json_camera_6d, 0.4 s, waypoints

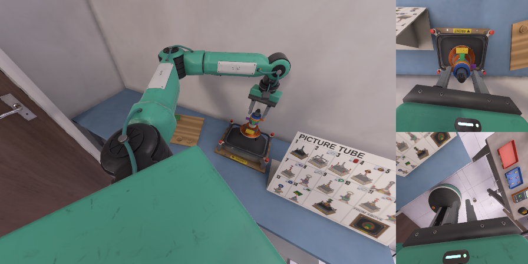R 493 298 137, 1 68 73, 65 55 -52, 18. L 270 -83 605, 0 68 73, -79 -45 42, 51. Base. Head 59 47. Camera 644, 0 -68 -73
{"right": {"position": [0.493, 0.298, 0.137], "rotation": [0.756, -0.484, 0.440, 0.654, 0.549, -0.520], "gripper": 0.018}, "left": {"position": [0.270, -0.083, 0.605], "rotation": [-0.611, 0.579, -0.540, -0.792, -0.446, 0.418], "gripper": 0.051}, "base": [0.000, 0.000, 0.000], "head": [1.030, 0.819]}

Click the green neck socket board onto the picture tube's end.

{"right": {"position": [0.493, 0.297, 0.138], "rotation": [0.756, -0.484, 0.440, 0.654, 0.548, -0.521], "gripper": 0.018}, "left": {"position": [0.270, -0.085, 0.603], "rotation": [-0.615, 0.579, -0.535, -0.788, -0.449, 0.421], "gripper": 0.056}, "base": [0.000, 0.000, 0.000], "head": [1.027, 0.819]}
